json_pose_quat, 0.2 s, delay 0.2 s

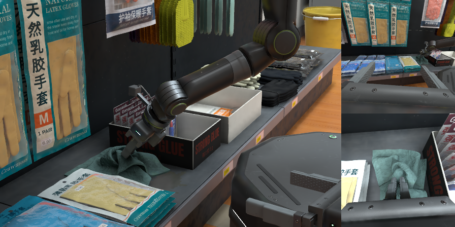R 444 -304 61, 46 -42 -79, -68 -73 0, 7. L 355 337 263, 55 -83 -7, -84 -55 -4, 110. Camera 682 940 632, -26 -90 -35, -96 28 -1
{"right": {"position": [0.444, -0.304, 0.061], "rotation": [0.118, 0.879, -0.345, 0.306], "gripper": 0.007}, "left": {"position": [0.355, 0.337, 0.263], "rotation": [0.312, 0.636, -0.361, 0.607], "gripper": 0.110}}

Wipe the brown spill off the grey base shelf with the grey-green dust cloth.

{"right": {"position": [0.497, -0.357, 0.059], "rotation": [0.142, 0.852, -0.306, 0.400], "gripper": 0.005}, "left": {"rotation": [0.311, 0.636, -0.361, 0.607]}}
